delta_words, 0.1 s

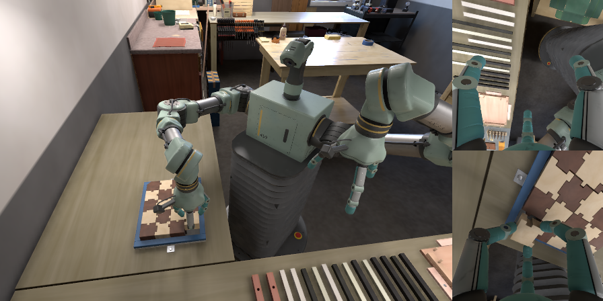R -91 625 420, 0 100 1, -13 -1 99, 46, tips 0 -29 146, 28 16 146, -28 16 147. L 295 413 386, 0 100 0, -75 0 66, 142, tips 0 82 147, 71 -41 147, -71 -41 147. Base. Camera 703, 2 64 76, 100 -3 0

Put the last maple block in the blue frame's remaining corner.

R right 1 down 3 near 3 ccw 1 close 15t500510497i485492494m516492494 L right 0 tipaway 0 B500500500
